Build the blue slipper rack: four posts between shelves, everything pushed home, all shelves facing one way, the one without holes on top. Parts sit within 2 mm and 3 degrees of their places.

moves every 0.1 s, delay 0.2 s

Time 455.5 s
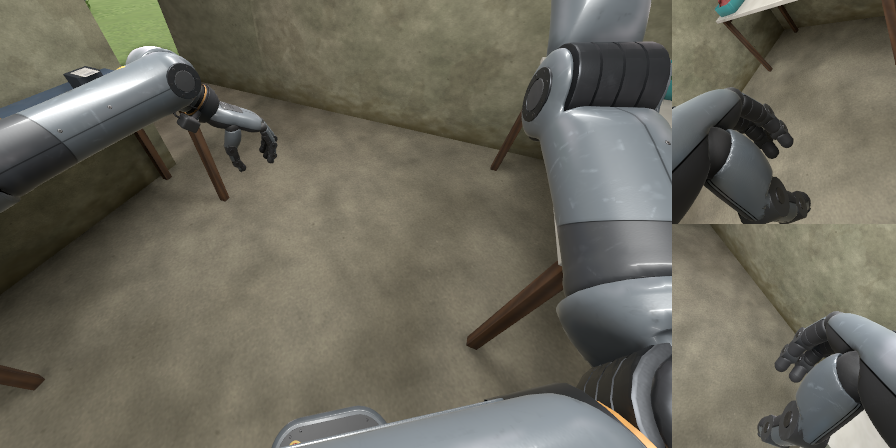C548 R583509401500600500506500600046t517515624i526578624m506578625r487540567e564529325 L455587377500600500417500444046t517485623i526422624m506422624r485422621e392546287 E490550

B431501467
B429501465
B427502462
B426502461
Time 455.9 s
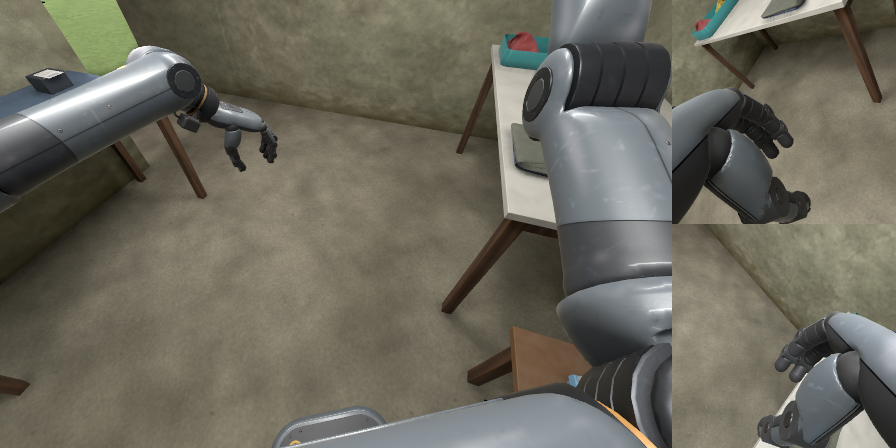C548 R583509401500600500506500600046t517515624i526578624m506578625r487540567e564529325 L455587377500600500417500444046t517485623i526422624m506422624r485422621e392546287 E490550

L501500500 B425502461
B425502462
B425502461
B426502461
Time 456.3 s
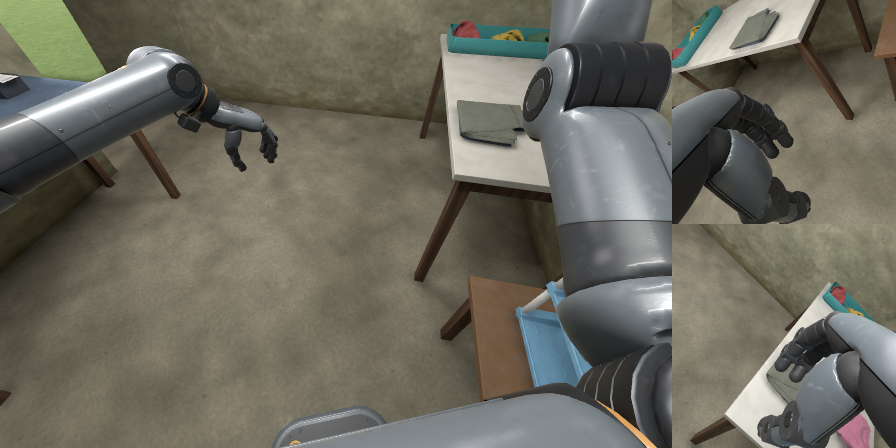C548 R583509401500600500506500600046t517515624i526578624m506578625r487540567e564529325 L456587377500600500417500444046t517485623i526422624m506422624r485422621e392546287 E490550

B426502462
B427503461
B428503462
B430503464
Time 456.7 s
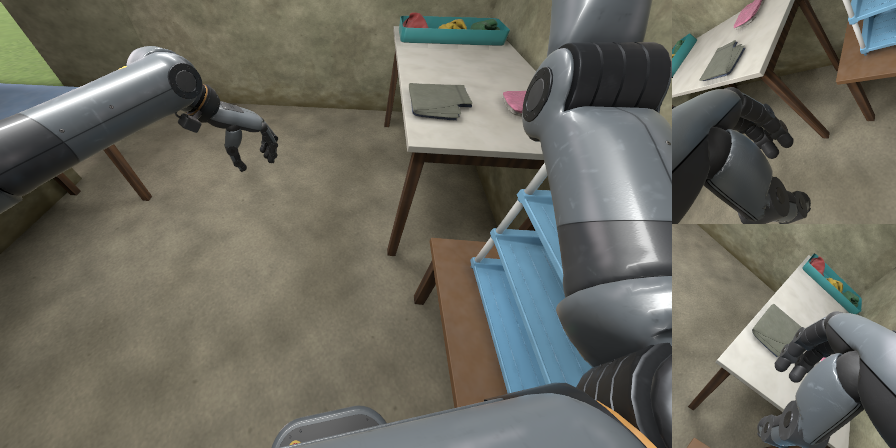C548 R583509401500600500506500600046t517515624i526578624m506578625r487540567e564529325 L456587377500600500417500444046t517485623i526422624m506422624r485422621e392546287 E490550

B432502467
L498500500 B434502468
L498500500 B436502469
B439502469
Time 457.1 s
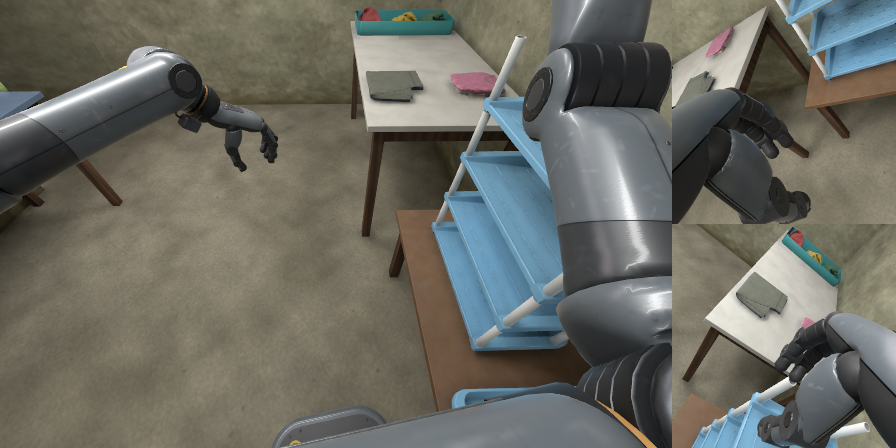C548 R583509401500600500506500600046t517515624i526578624m506578625r487540567e564529325 L455587377500600500417500444046t517485623i526422624m506422624r485422621e392546287 E490550

B442502471
B446502472
B450501475
B454501478
